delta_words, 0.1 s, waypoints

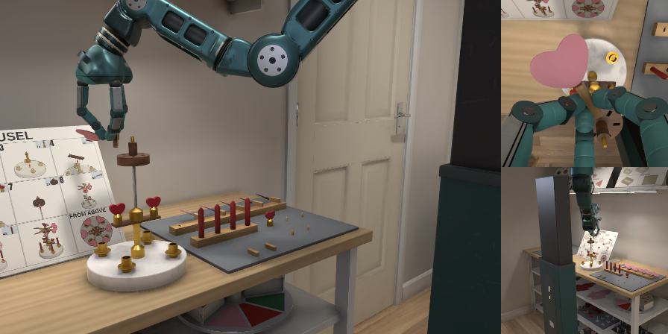R -272 91 836, -2 100 4, 98 1 22, 5, tips 0 -8 152, 15 8 152, -6 4 152. Base. Camera 1162, 0 18 98, 100 0 0

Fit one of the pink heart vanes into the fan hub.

R right 15 down 5 near 16 tipaway 0 close 5t500505497i492495497m507495495 B500500500
